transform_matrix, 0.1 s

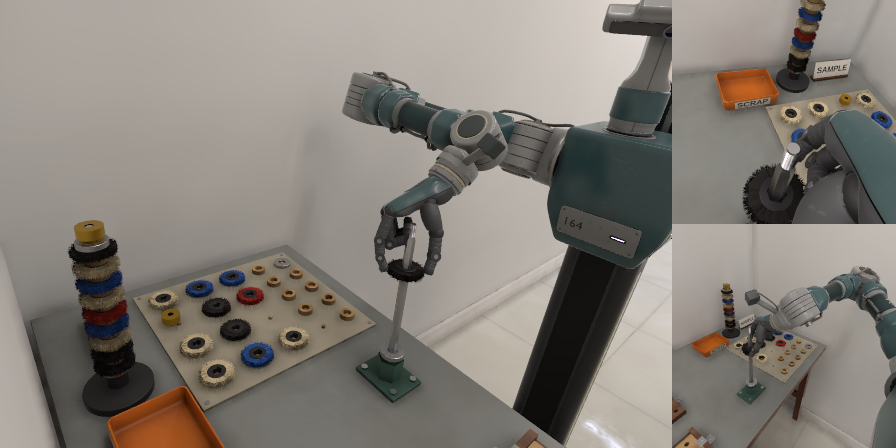R 473 -109 216, 27 33 -91, 77 -64 -1, 35, tips 15 12 124, 15 79 125, 6 45 63, -10 42 57, -22 41 52. Base. Camera 922 235 535, -60 -68 -43, -77 64 8
matrix: 0.582 0.768 0.267 0.473 0.694 -0.640 0.329 -0.109 0.424 -0.006 -0.906 0.216; gripper: 0.035; thumb: 0.015 0.012 0.124; index: 0.015 0.079 0.125; middle: 0.006 0.045 0.063; ring: -0.010 0.042 0.057; little: -0.022 0.041 0.052
base: 0.000 0.000 0.000

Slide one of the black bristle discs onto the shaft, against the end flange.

matrix: 0.582 0.768 0.267 0.472 0.694 -0.641 0.329 -0.109 0.424 -0.006 -0.906 0.172; gripper: 0.019; thumb: 0.015 0.020 0.124; index: 0.015 0.070 0.124; little: -0.021 0.041 0.052
